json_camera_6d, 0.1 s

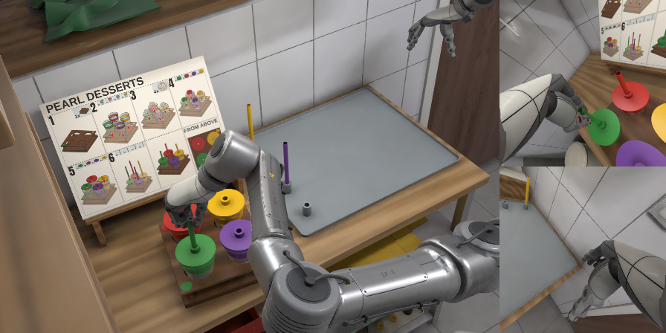R 523 -335 1570, 8 73 68, -80 -36 48, 104, tips 9 -10 133, 25 112 135, 6 113 135, -11 113 131. L -133 123 1194, 4 74 67, 100 -7 2, 1, tips 16 -38 134, 17 -61 136, 7 -49 68, -11 -47 60. Base. Camera 1112, -8 -73 -68
{"right": {"position": [0.523, -0.335, 1.570], "rotation": [-0.596, 0.582, -0.554, -0.799, -0.359, 0.483], "gripper": 0.104, "thumb": [0.009, -0.010, 0.133], "index": [0.025, 0.112, 0.135], "middle": [0.006, 0.113, 0.135], "ring": [-0.011, 0.113, 0.131]}, "left": {"position": [-0.133, 0.123, 1.194], "rotation": [-0.063, -0.667, 0.742, 0.997, -0.070, 0.022], "gripper": 0.001, "thumb": [0.016, -0.038, 0.134], "index": [0.017, -0.061, 0.136], "middle": [0.007, -0.049, 0.068], "ring": [-0.011, -0.047, 0.060]}, "base": [0.000, 0.000, 0.000]}

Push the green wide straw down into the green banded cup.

{"right": {"position": [0.523, -0.335, 1.570], "rotation": [-0.596, 0.581, -0.554, -0.799, -0.359, 0.482], "gripper": 0.104, "thumb": [0.009, -0.010, 0.133], "index": [0.025, 0.112, 0.135], "middle": [0.007, 0.113, 0.135], "ring": [-0.011, 0.113, 0.131]}, "left": {"position": [-0.131, 0.125, 1.198], "rotation": [-0.062, -0.654, 0.754, 0.998, -0.063, 0.028], "gripper": 0.001, "thumb": [0.016, -0.047, 0.131], "index": [0.019, -0.052, 0.133], "middle": [0.007, -0.049, 0.068], "ring": [-0.011, -0.047, 0.060]}, "base": [0.000, 0.000, 0.000]}
